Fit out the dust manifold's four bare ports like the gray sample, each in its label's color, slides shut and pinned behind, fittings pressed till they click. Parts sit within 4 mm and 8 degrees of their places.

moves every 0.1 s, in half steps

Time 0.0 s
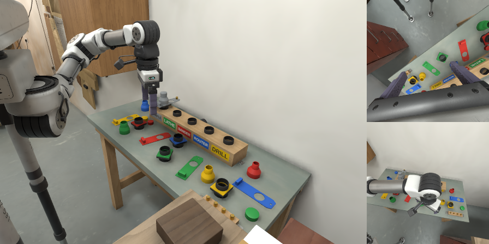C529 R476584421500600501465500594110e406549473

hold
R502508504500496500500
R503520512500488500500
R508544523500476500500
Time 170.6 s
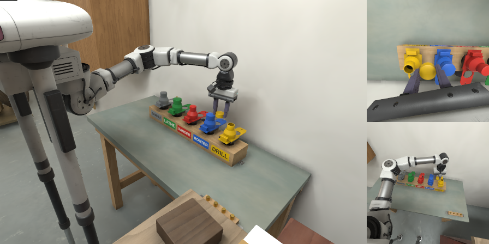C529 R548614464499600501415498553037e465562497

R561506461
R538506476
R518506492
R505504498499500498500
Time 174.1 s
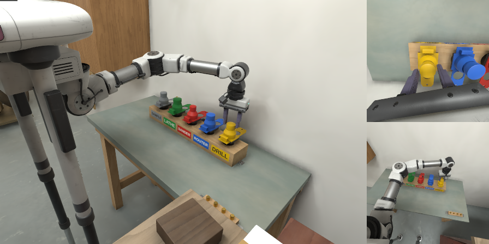C529 R557620458501600501415500553045e473566491

R493466484500494500500
R483476464500488500500
R474486433500480500500
R464494406500470500485
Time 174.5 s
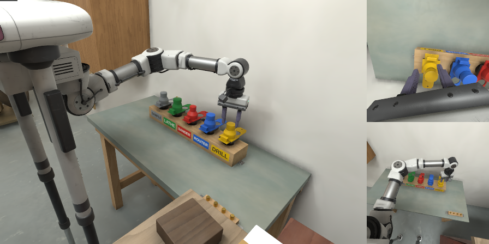C529 R553616448501600501409501542045e473562490

R454502385500464500500
R449506374498460501500
R449518369498458501500e531500466
R449534369499458503500
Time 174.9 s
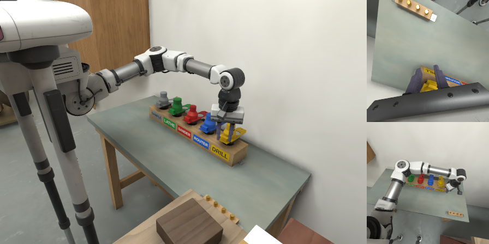C529 R543618420501600501401501514030e477560485

R449552369499458503500
R451564373498458501500
R454572385500462500500
R459574400498466501500
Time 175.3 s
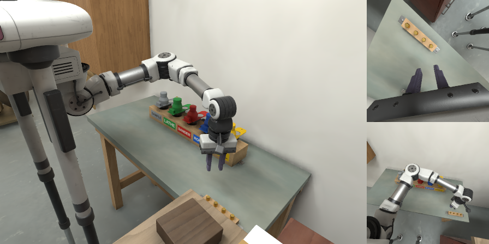C529 R532632394500600502401501486030e486563473

R472568429498476501500
R483560457498486501500
R493544479499492498500
R498528495
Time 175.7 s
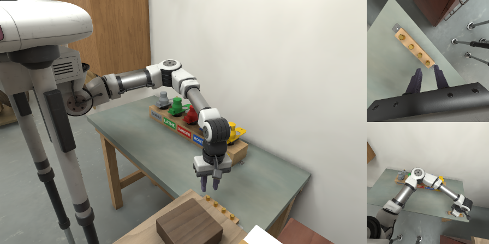C529 R529644386501600501403501475030e491569466

R500512500
hold
hold
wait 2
R500508500
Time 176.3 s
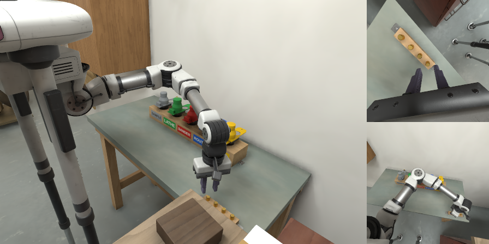C529 R529645386501600501403501476030e491569466

R502520499
R502536499500502500500
R502544499
R500540500
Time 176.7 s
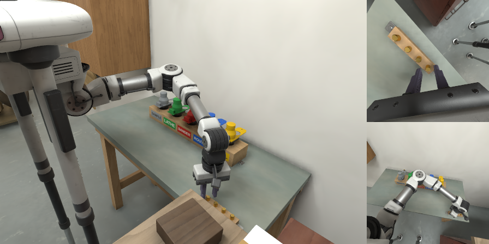C529 R529653386501600501403501476030e492573466

R500526500
R500512500
hold
hold
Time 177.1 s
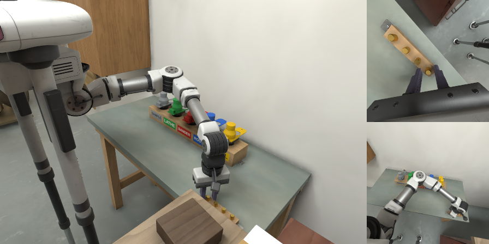C529 R530655386501600501403501476030e492575465

R500500500498500501470
hold
hold
hold
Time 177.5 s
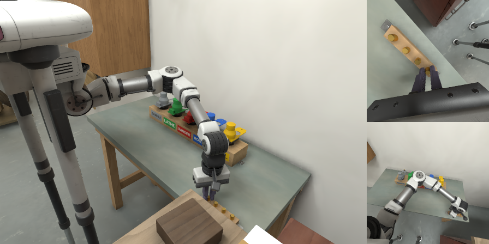C529 R530655386501600500403501476013e492575466

hold
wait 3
R500488500
R501472502
R503448507500498500500
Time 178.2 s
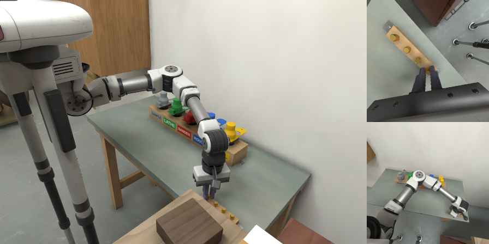C529 R530652386500600500403500476012e492574466

R511428519502496499500
R522418543502492499500
R536414569500488500500
R550412596501484502500
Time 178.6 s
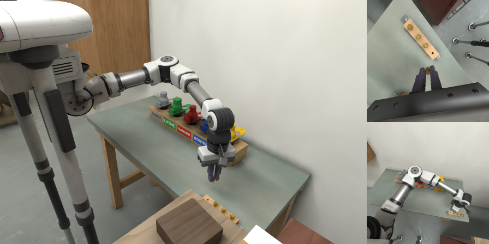C529 R534636395501600500404501471012e487565472

R558412612501482502500
R561414620500480500500
R564416622500480500500
R564428622500480500500
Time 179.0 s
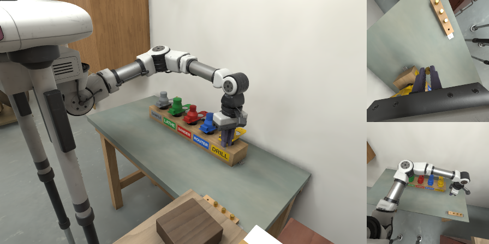C529 R547617420500600500410500457012e480558481

R564446620502480499500
R564470622502478499500
R564494622502478499500
R564518622502480499500
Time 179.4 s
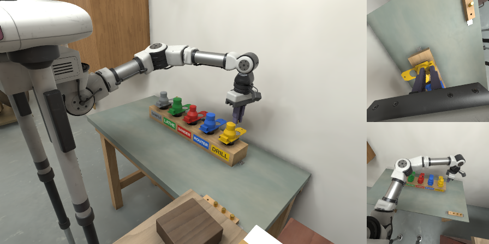C529 R560609446499600500417500444012e478557483

R564536620502480499500
R559554610502482499500
R551566593501484497500
R537568567501488497500
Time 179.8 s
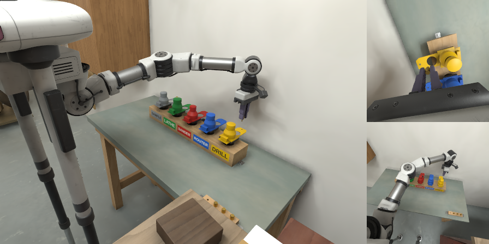C529 R572619470499600500426499433012e483565479

R523564540502492499500
R512548517
R504530505
R500512500
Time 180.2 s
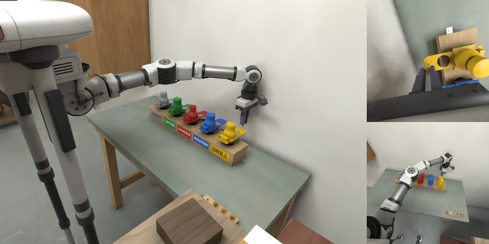C529 R575630476499600501428500430012e485571477

hold
hold
R501508497
R499516498
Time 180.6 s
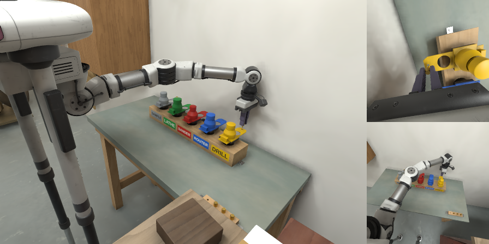C529 R575630475499600501428500430012e485571478

R499518498
R500514500
R500508500
R500506500
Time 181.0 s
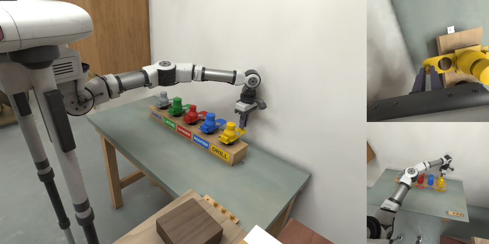C529 R575634475499600501428500430012e485573478

hold
hold
hold
R500506500
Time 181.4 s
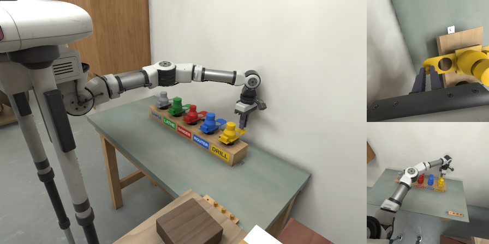C529 R575634475499600501428500430012e485573478

R500512500
R500514500
R500510500
R500506500
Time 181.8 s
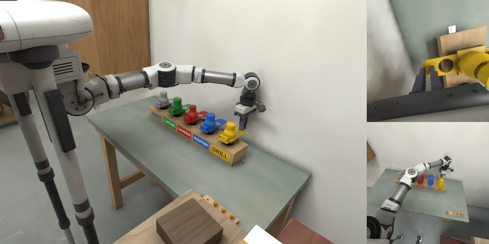C529 R575637475499600501428500430012e485574478

hold
R500502500
hold
hold
R500502500500500500512
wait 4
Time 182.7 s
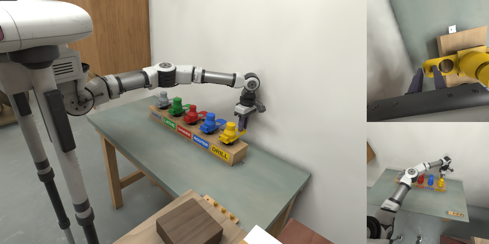C529 R575637475499600501428500430024e485574478

hold
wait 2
R500484500500500500506
R498462495
R491432480
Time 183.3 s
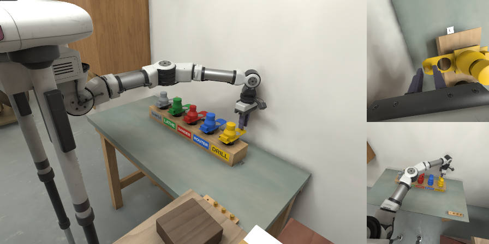C529 R575632474500600501428500430025e485572478

R482410460
R470412430
R460430402
R451460388
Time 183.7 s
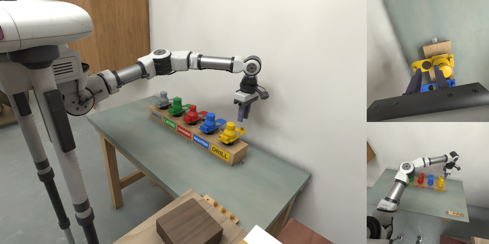C529 R568615458500600501428501430030e481562481

R448484381
R447500379
R448508376
R447520375
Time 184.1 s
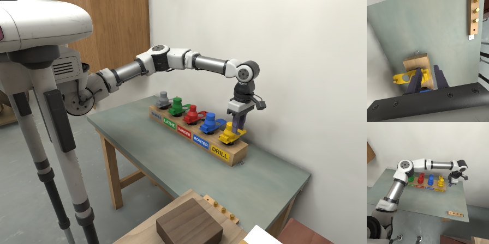C529 R557615432501600501428501430030e480558480

R448534376
R448548376
R449556378
R449560378
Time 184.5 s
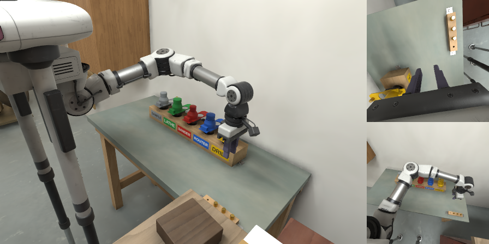C529 R546625405501600501428501430030e485559474

R450560380
R453560392
R460560408
R472556434
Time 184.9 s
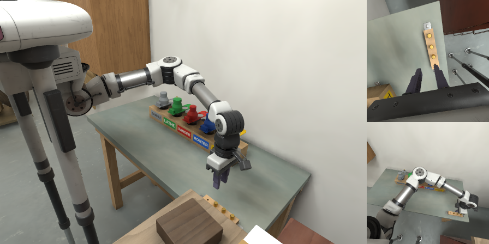C529 R537638383501600501428501431030e492564462

R484550459
R492536482
R498522495
hold
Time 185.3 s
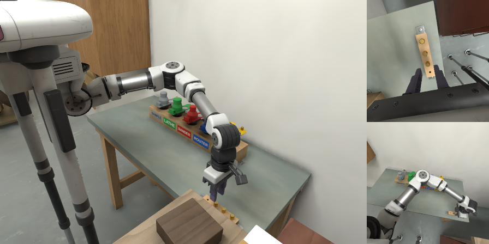C529 R535645380501600501428501431030e494568458

hold
hold
R500510500
R500520500
R500536500
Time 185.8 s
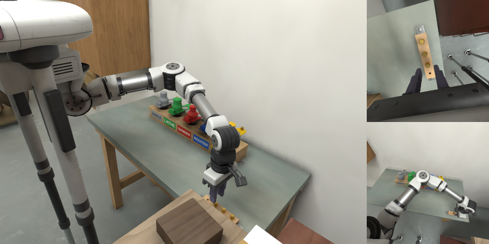C529 R535647380501600501428501431030e494570458

R500544500
R500538500
R500526500
R501512502
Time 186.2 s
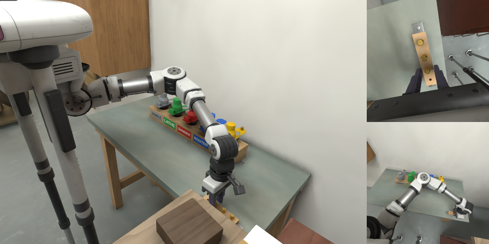C529 R535655380501600501428501431030e495574458

hold
R500500500
R500500500500500500470
hold
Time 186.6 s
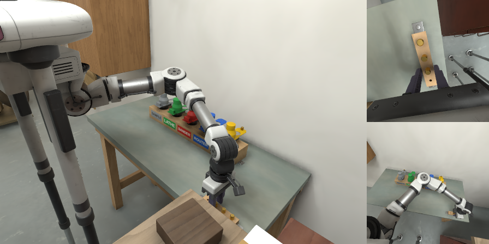C529 R535655380501600501428501431029e495574458

R500500500
hold
hold
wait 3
R500488500
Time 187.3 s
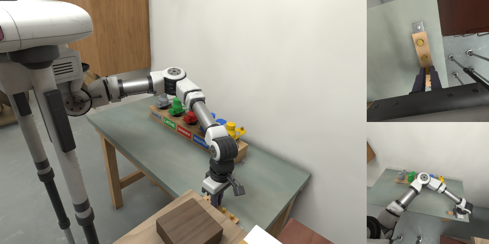C529 R535655380501600501428501431012e495574458

R501472502
R502448514
R507430534
R511420563
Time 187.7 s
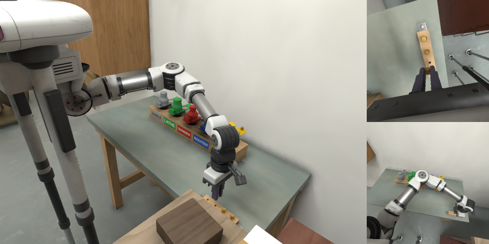C529 R536645383501600501428501431012e493568461

R515416592
R520414616
R523414628
R524414634
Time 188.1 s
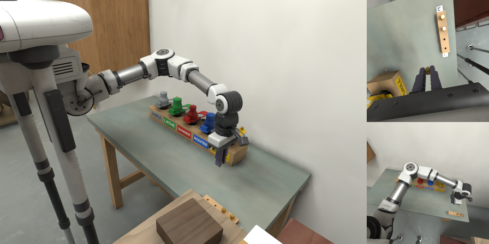C529 R540627406501600500428501431012e483559477

R524416634
R524420634
R526430633
R526456633
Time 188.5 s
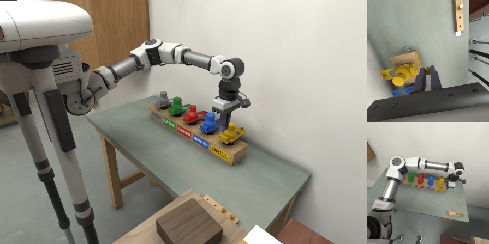C529 R545610435500600500428500430012e471553488

R526486633
R524516634
R524536634
R524548634
